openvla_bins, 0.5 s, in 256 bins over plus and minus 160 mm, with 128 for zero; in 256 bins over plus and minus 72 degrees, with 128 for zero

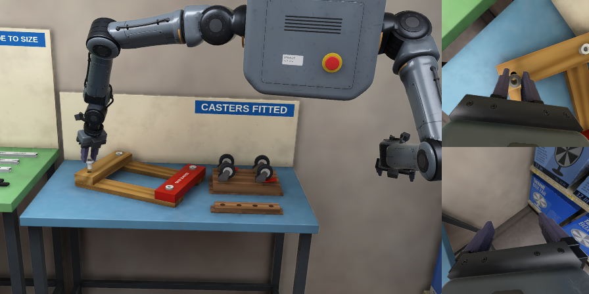R 609 94 1611, 36 41 84, 88 16 -45, 94. L -499 39 1749, -29 76 58, 76 -18 62, 27. Base. Camera 761, 5 -94 -34

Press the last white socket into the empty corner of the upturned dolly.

128 128 128 128 128 128 255 124 139 136 128 128 128 0 128 128 128
